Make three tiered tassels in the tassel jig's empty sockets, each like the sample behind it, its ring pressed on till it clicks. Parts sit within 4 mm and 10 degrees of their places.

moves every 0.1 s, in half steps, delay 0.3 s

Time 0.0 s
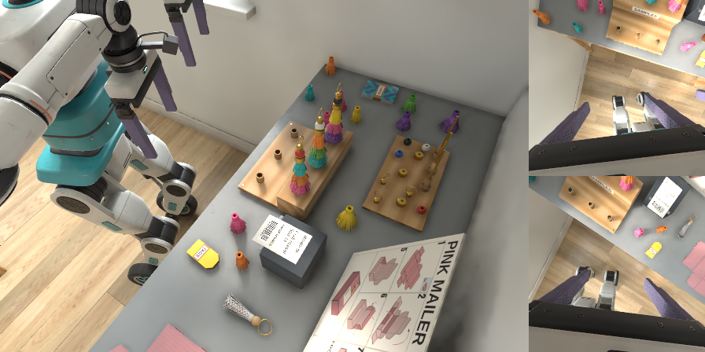C553 R435626380500600500486500401128e407570311 L448621447500600500486500401128e443567521

hold
R500494500 L500494500
R500480500e500482500 L500480500e500482500
R500464500e500464500 L500464500e500464500
R500454500e500456500 L500454500e500456500
R500452500e500456500 L500452500e498456499
R500456500e500458500 L500456500e500458500
R500468500e501462498 L500468500e502462501
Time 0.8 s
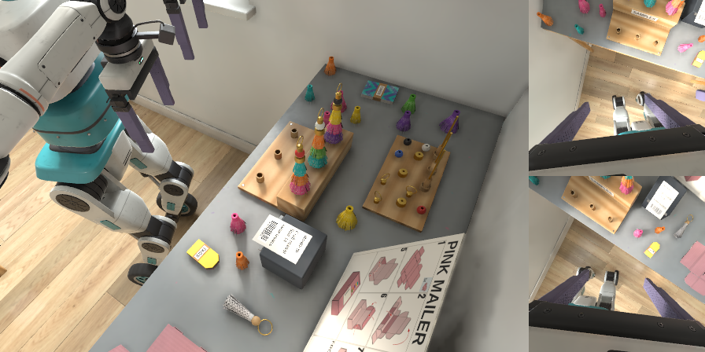C553 R435619380500600500486500401128e407563311 L448613447500600500486500401128e443560521

R500486500e501478498 L500486500e502478501
hold
hold
hold
hold
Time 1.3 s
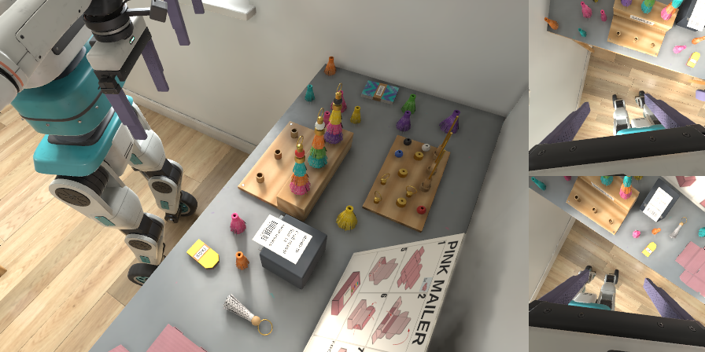C553 R435612380500600500486500401128e407556311 L448606447500600500486500401128e443553521

hold
B500500493
B500500479
B501500463
L500500497 B502500449
R500500497 L500500497 B502500439
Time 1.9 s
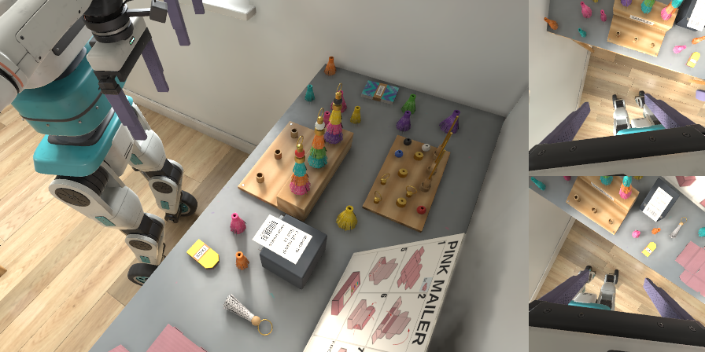C553 R434612379500600500484500401128e403556310 L449606446500600500484500401128e446553519

R498500499 B501500434
L498500499 B501500433
B501500435
B501500441
B501500452
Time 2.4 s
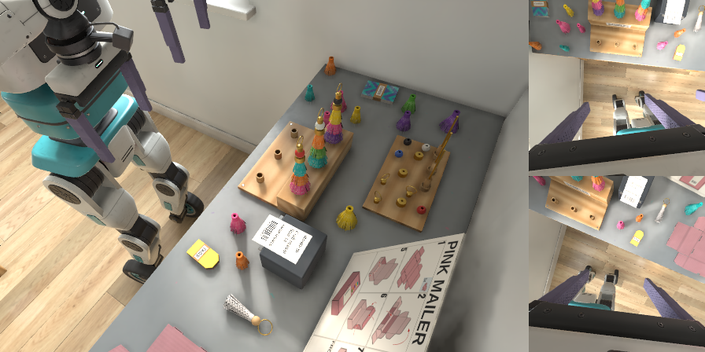C553 R422612363500600500464500407128e375556302 L451606425500600500463500407128e464552496

B501500465
L500500503 B501500480
R502500501 B503500496
B512500508
B526500517
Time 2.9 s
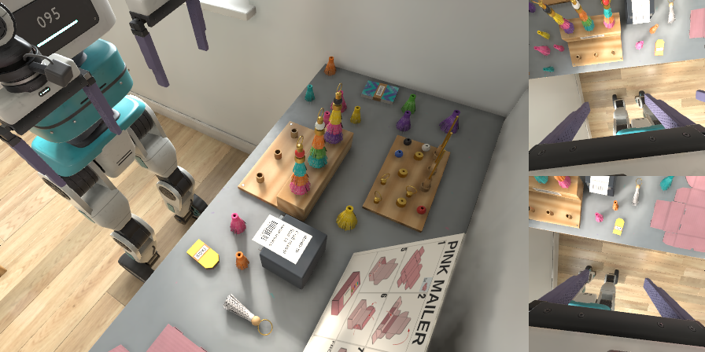C553 R408612352500600500447500415128e354556301 L448606408500600500447500415128e474552477

B540501524
R507504498 L507502498 B551501529
B557501533
R503500500 B558502534
B556502533
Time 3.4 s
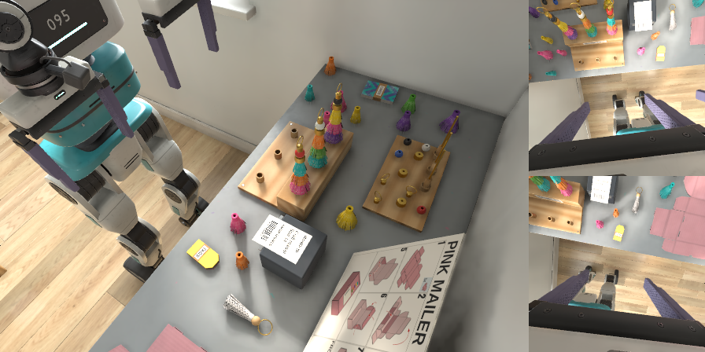C553 R424612348500600500451500413128e377556292 L461606406500600500451500413128e484553477

B550502530
B540501524
B527501516
R494498500 B512500508
hold
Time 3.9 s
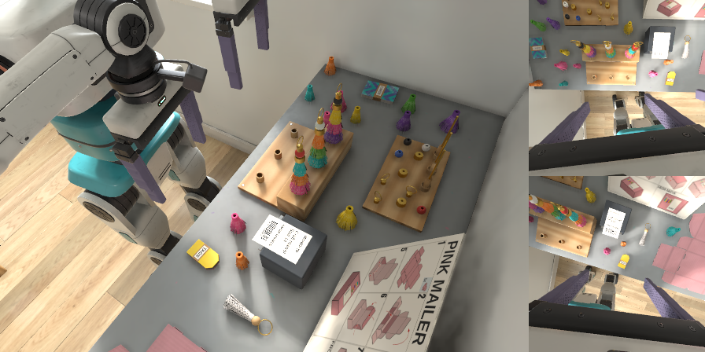C553 R461612342500600500463500407128e419556282 L490606405500600500463500407128e503553478

hold
hold
hold
hold
hold
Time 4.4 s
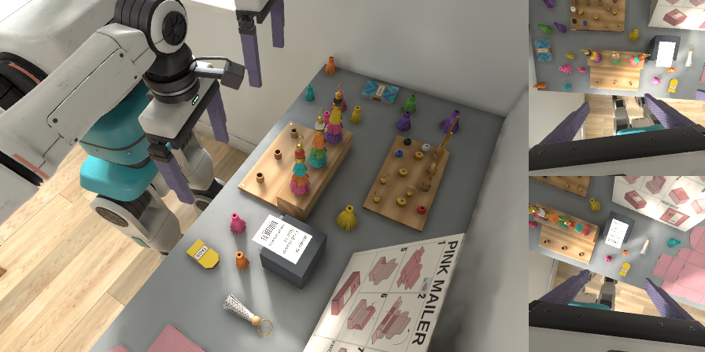C553 R466612342500600500465500406128e424556281 L494606405500600500465500406128e505553478

L525506498500500500460
L557516499500500500460
L581524498500500500460
L595526497500500497500
L600528497498502490500
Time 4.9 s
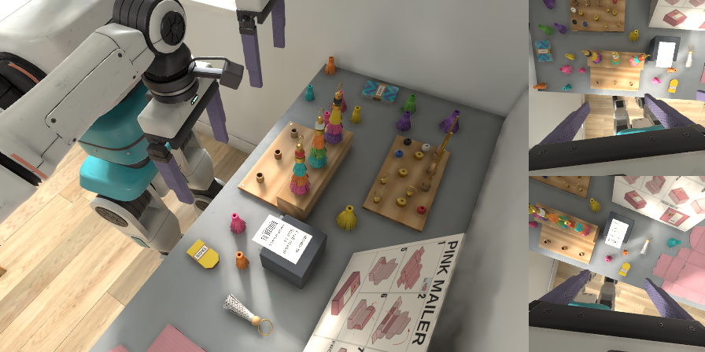C553 R466612342500600500465500406128e424556281 L498607405500600500464500407128e506554478

L606528497494504482460e502514507
L609528494491506477460e501514511
L610526495490508472462e500518518
L609526494488508471500e500522518
L610526492486508470500e500524518
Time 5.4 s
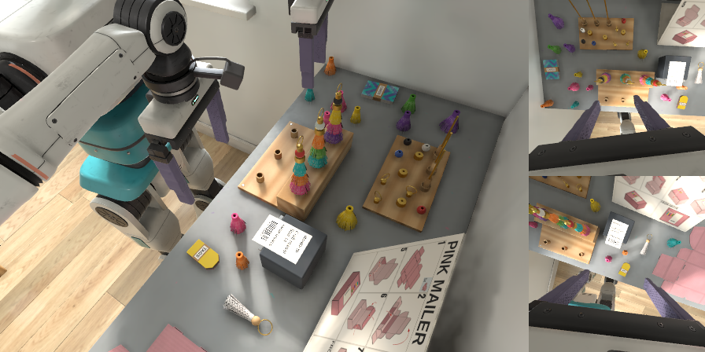C553 R466612342500600500465500406128e424556281 L525615404507600497463500407060e507560479

L610528492485508471500e500526518
L609528494487508473500
L606530494487510473500
L604530493485510471500
L604532493484508473500
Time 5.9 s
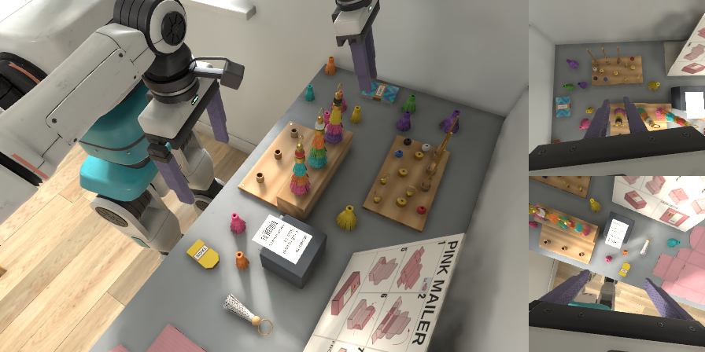C553 R466612342500600500465500406128e424556281 L555623402531594485456500410033e508567483

L603534494484508473500e502536504
L603534494485508474500e501532498
L602532496486506477500e507530485
L597532494489504485500e511534462
L588532497e512532447
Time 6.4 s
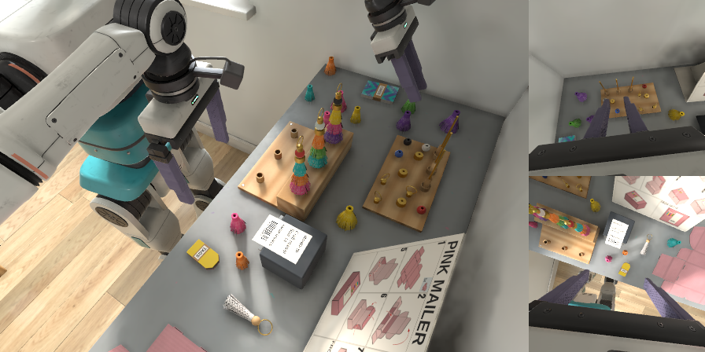C553 R466612342500600500465500406128e424556281 L584632401550581470448500414033e508577483

L564530497498500496500e509526450
L539526497e506516466
L520520496e501514480
L507512498e501508493
L501506498
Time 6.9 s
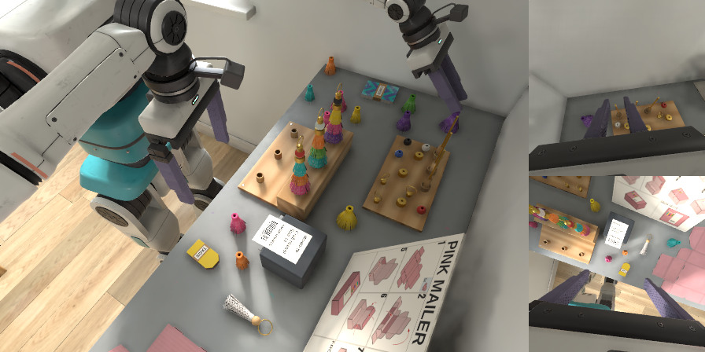C553 R466612342500600500465500406128e424556281 L606641400556575464446500416033e511584472

hold
L500498500
hold
hold
hold
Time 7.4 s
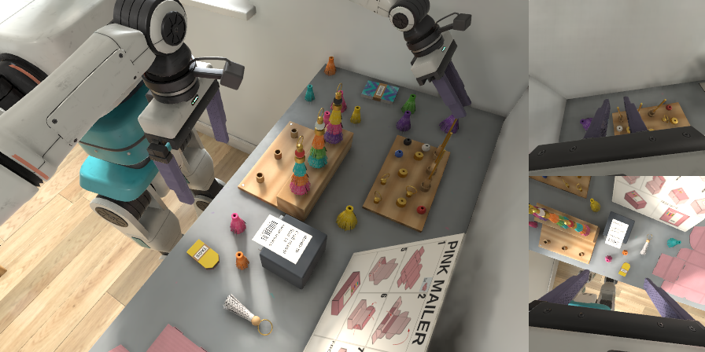C553 R466612342500600500465500406128e424556281 L607644400557574464446500416033e511585471

L497514500
L497528500
L499542502
L500548500
L500552500
L500546500
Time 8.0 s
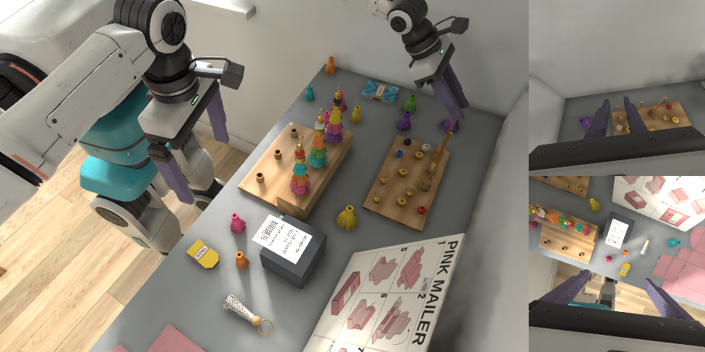C553 R466612342500600500465500406128e424556281 L607648400557574464446500416033e511588471

L500534500
L500518500
L500506500
L500502500
hold
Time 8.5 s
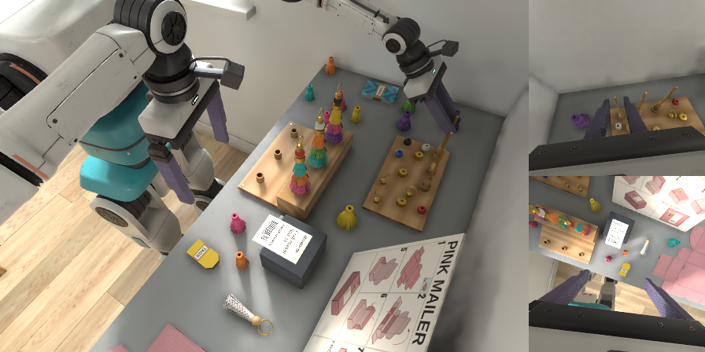C553 R466612342500600500465500406128e424556281 L607659400556574464446500416033e510593469

hold
L500500500500500500467
hold
hold
hold
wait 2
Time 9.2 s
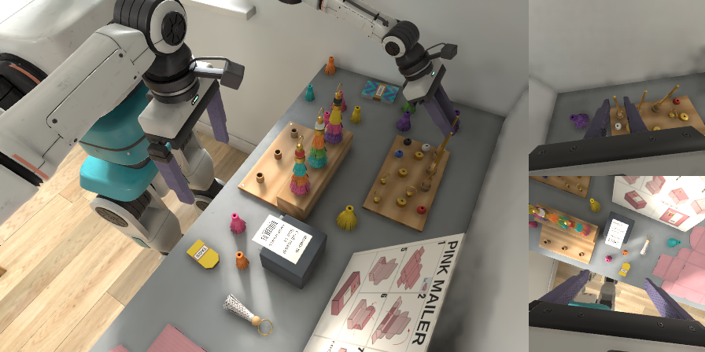C553 R466612342500600500465500406128e424556281 L607660400557574464446500416024e510593469

hold
hold
L500472500
L499446502
L493434505
L482436508e500460534
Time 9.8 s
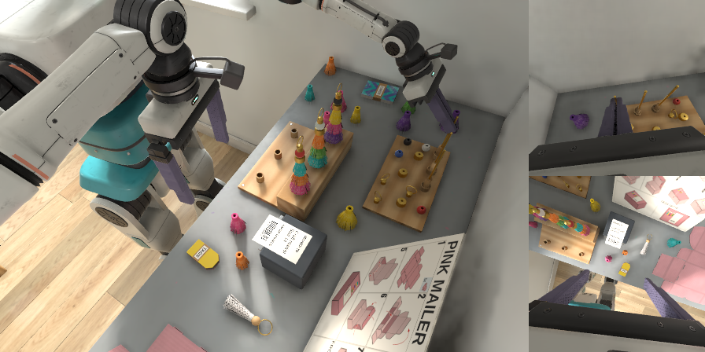C553 R466612342500600500465500406128e424556281 L607658400557574464446500416003e510592469

L462444517500502500500
L440456527500506500500
L420468537499512502500
L408476539499520502500
L401484541500528503500
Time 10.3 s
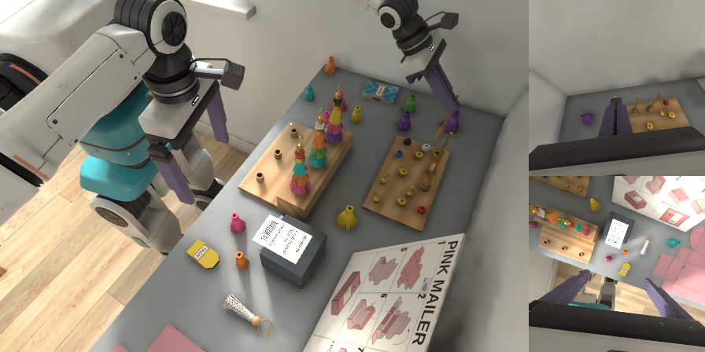C553 R466612342500600500465500406128e424556281 L599642404557574463445501416003e509583482

L401488541500534503500e450490589
L400490543502536501500e444490583
L400488543500536500500e440492578
L400484543499536502500
L401480538500536503500
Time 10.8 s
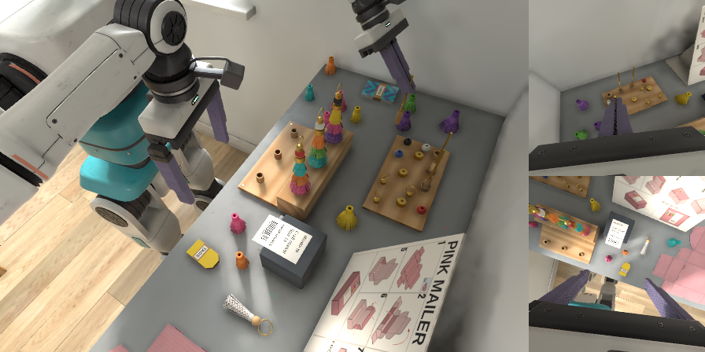C553 R466612342500600500465500406128e424556281 L572637415545574450426501433003e496581508

L397480530502536501500
L395482517500536500500
L395486499499534502500
L394492482500534503500
L395500462500536500500
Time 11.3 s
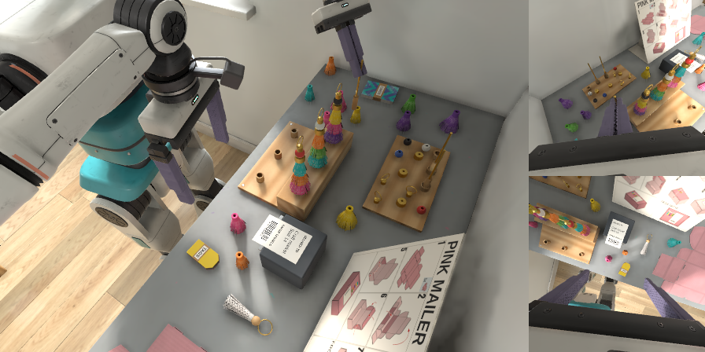C553 R466612342500600500465500406128e424556281 L544631425527574439408501461003e479580524

L400508450500536500500
L405512442499536502500
L408516439499536502500e534498479
L412520434500534500500
L414524434500534500500
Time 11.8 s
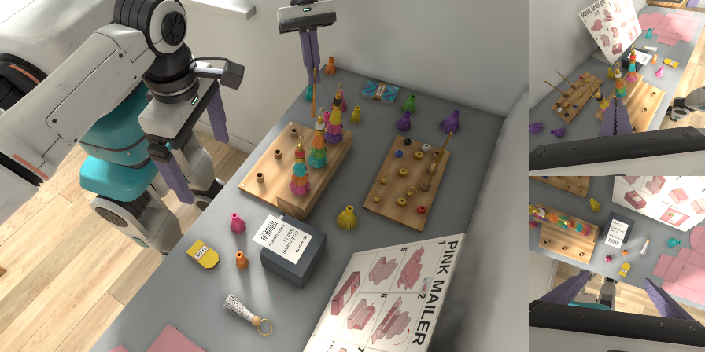C553 R466612342500600500465500406128e424556281 L516632414505574433400500492003e477580526

L417530434499532502500
L422532435500530500500
L427538437500522500500
L439542445500514500500
L459542462500508500500
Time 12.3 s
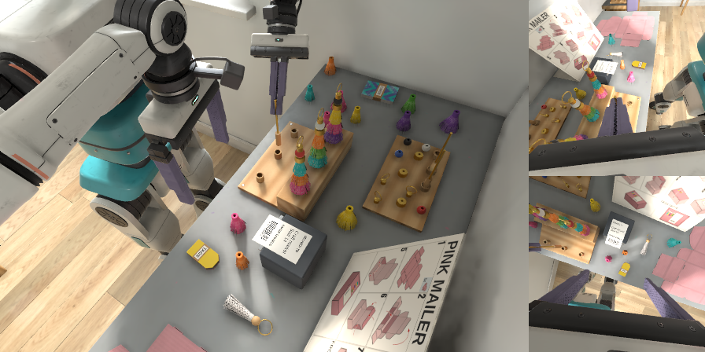C553 R466612342500600500465500406128e424556281 L492639396484574435403500524003e491583514

L480538480e517510475
L492528493
L498518499
hold
L502502501
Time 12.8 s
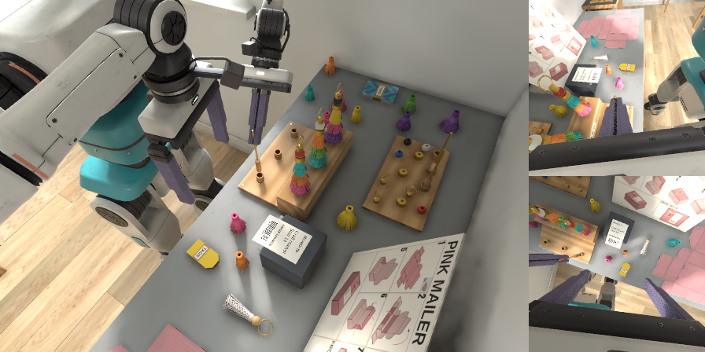C553 R466612342500600500465500406128e424556281 L483650387480574436405500531003e498587504

hold
hold
L500506500
L501512498
L501516498
L500518500
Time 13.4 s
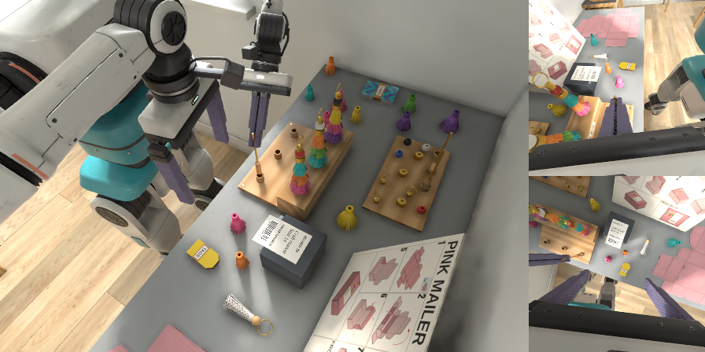C553 R466612342500600500465500406128e424556281 L483651387480575436405500530003e498588504

L500518500
L502518501
L502516501
L500516500
hold
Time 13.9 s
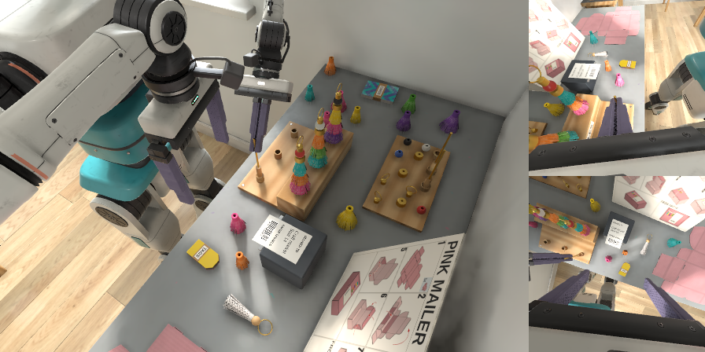C553 R466612342500600500465500406128e424556281 L483656387480574436405500531003e498590503

hold
hold
hold
L502500501500500500530
hold
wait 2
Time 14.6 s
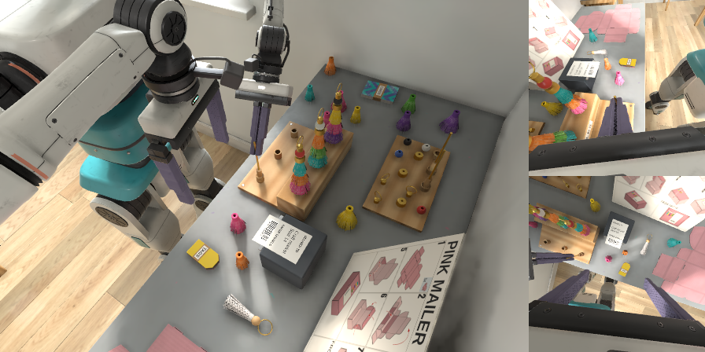C553 R466612342500600500465500406128e424556281 L483658387480574436405500531003e498591503

hold
hold
hold
hold
hold
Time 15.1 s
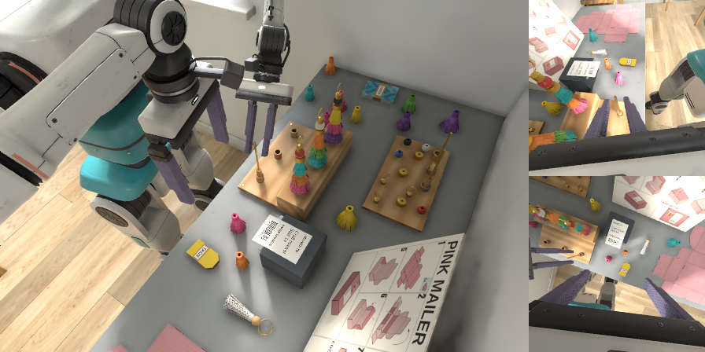C553 R466612342500600500465500406128e424556281 L483658387480574436405500530033e498591503

hold
hold
R499506486500500500460 L516502522503498500500
R498512472500500500460 L536506547506496500500
R497520455500500500460 L553508567514490496500
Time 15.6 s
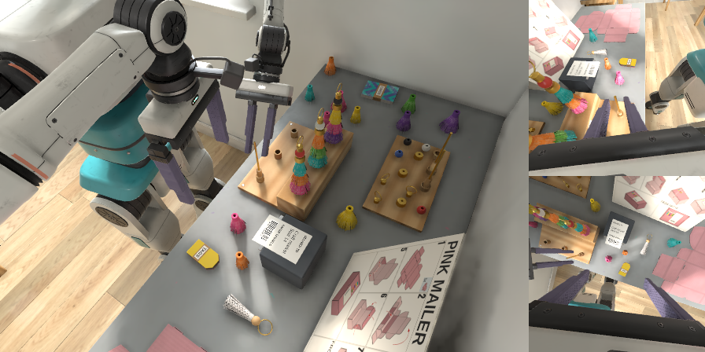C553 R466612342500600500465500406128e424556281 L483658387480574436405500530033e498591503

R497526442 L564512582521484494500
R495528435500500500460 L569512586526480494500
R497528436500500500460 L571510586529480494500
R499524441498500499460 L573508587531480495500e487476518
R499520449498500499460 L576506587531478498500e492478512
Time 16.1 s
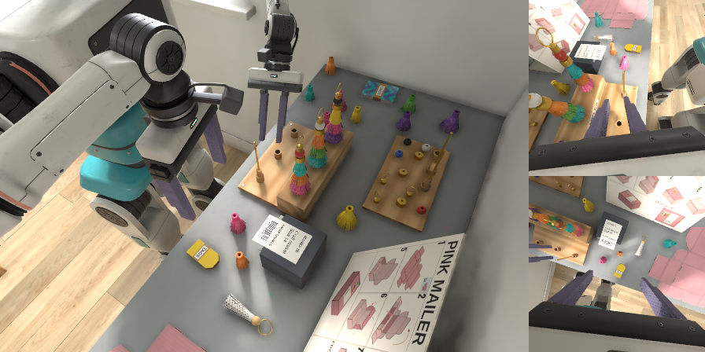C553 R466617331500600500465500406090e414562275 L496660403488582444402500521033e490587514

R499514462499500502464 L577504582530478499500e501484498
R500510476 L579502579530480499500
R501506487 L581502578531480501500
L579504577531478501500
L577510580531478501500
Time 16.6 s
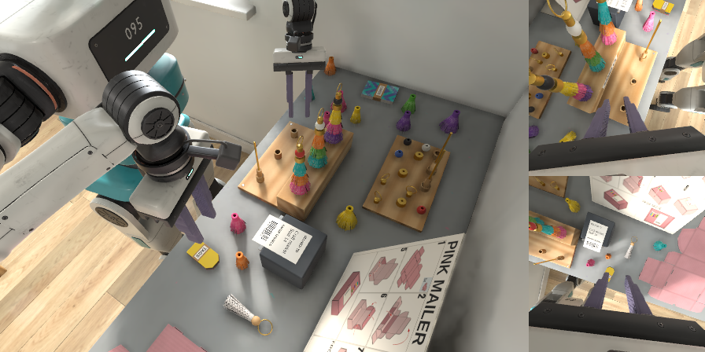C553 R465622317500600500465500406033e406567272 L516662427499595468400499501033e489582516

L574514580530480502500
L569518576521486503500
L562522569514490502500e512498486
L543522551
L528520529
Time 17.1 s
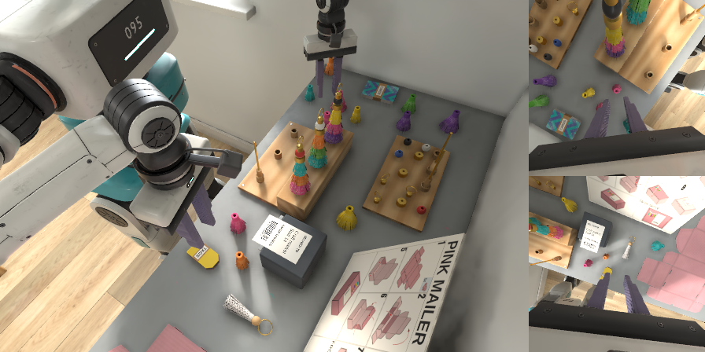C553 R465623316500600500465500406033e405567272 L538664448500600495402499482033e494581510

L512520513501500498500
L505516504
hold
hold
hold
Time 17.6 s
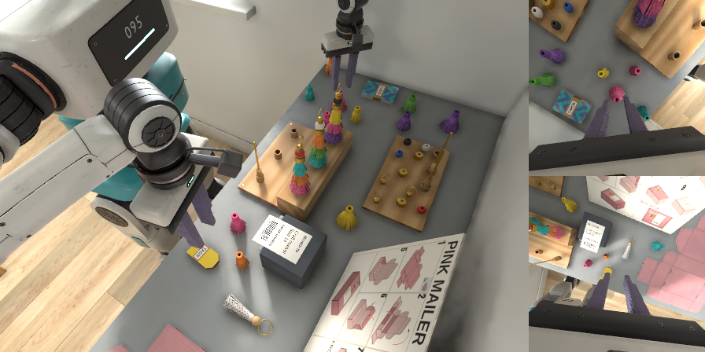C553 R465623316500600500465500406033e405567272 L546670458500600500402499479033e495582509

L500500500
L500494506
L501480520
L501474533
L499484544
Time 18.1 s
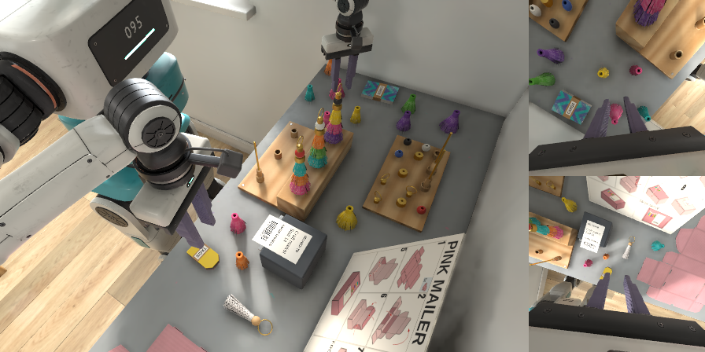C553 R465623316500600500465500406033e405567272 L546670459500600500402500479033e495582509

L500500540
L502516525
L501522511
L500518503
L500510500
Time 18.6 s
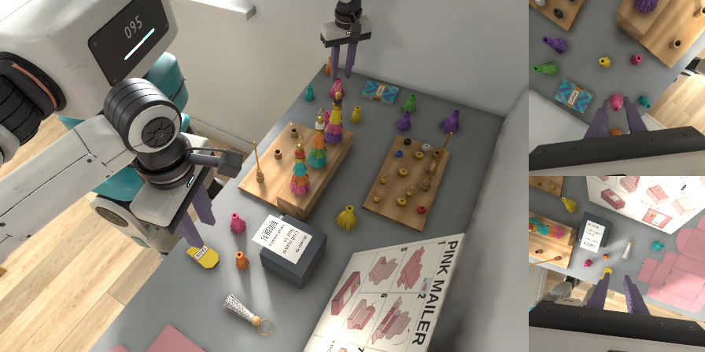C553 R465623316500600500465500406033e405567272 L547667468500600500402500479033e490582514

hold
hold
hold
L501490514
L501480527
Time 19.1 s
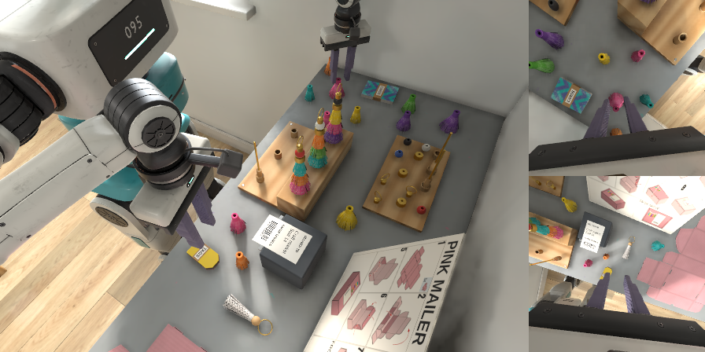C553 R465623316500600500465500406033e405567272 L547670469500600500402500479033e491582514

L501484527
L501492520
L501506511
L500516506
L500516503
L500510500
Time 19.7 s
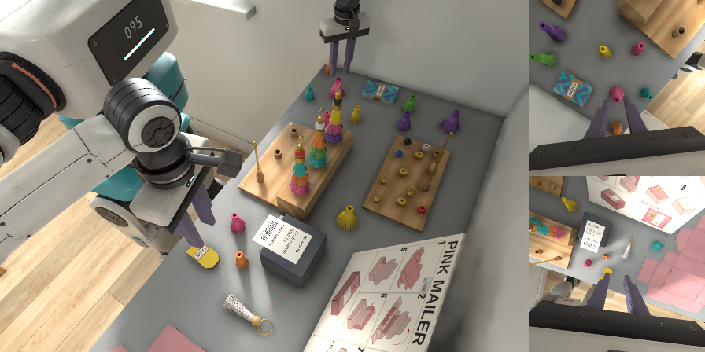C553 R465623316500600500465500406033e405567272 L547667474500600500402500479033e488582517

L498506499
hold
hold
hold
L501508498500500500492
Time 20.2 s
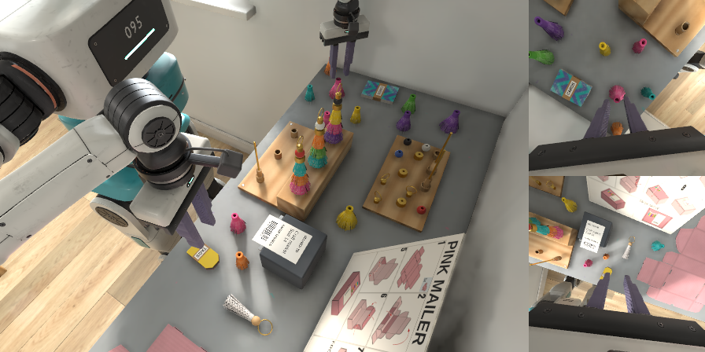C553 R465623316500600500465500406033e405567272 L547671474500600500402500479033e488582516

L501516498
L500524500
L499526502
L499520502
L500512500
L500506500
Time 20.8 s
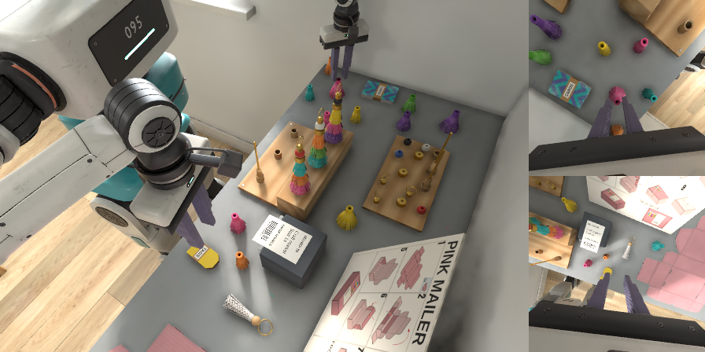C553 R465623316500600500465500406033e405567272 L547675474500600500402500479025e489584516

hold
hold
L501500498500500500497
L501500498500500500496
L500500500
hold
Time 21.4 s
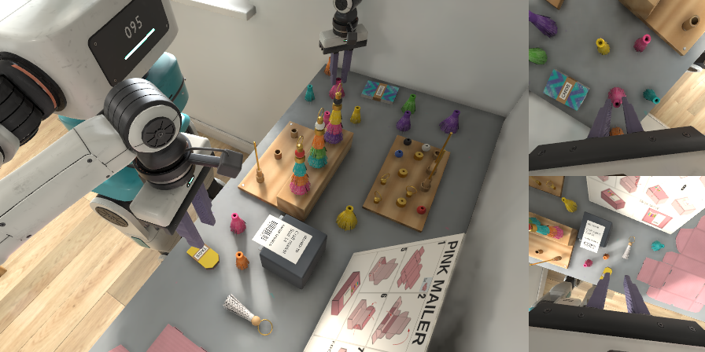C553 R465623316500600500465500406033e405567272 L547677474500600500402500479025e489584515

L500500500500500500497
hold
L500500500500500500497
hold
hold
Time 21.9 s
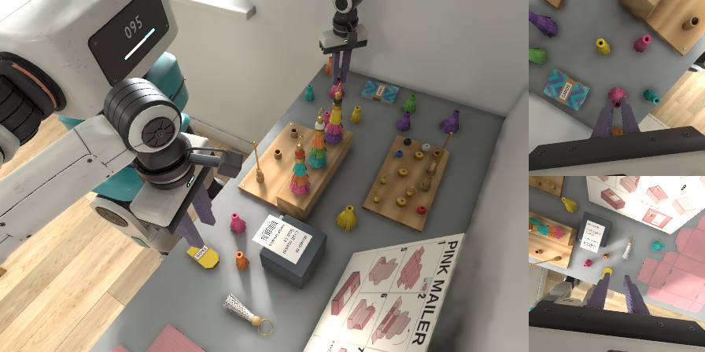C553 R465623316500600500465500406033e405567272 L547677474500600500402500479016e489584515

hold
L492476491
L484450478500498500500e496478507
Re497494500 L472432462500490500500
L459428446500482500500
L454432437500474500500
L451440431500470503500
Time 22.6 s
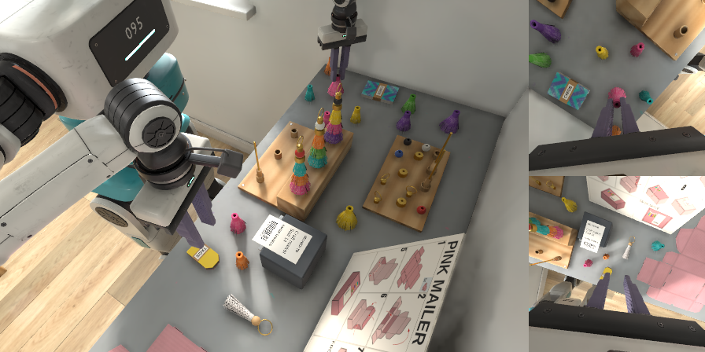C553 R465623316499600500465500406033e405567272 L543668470500600500403500475016e488580517

L449446424500468503500
L449450421500468500500
L447456420500468500500
L447460417499468502500
L446464416499468502500
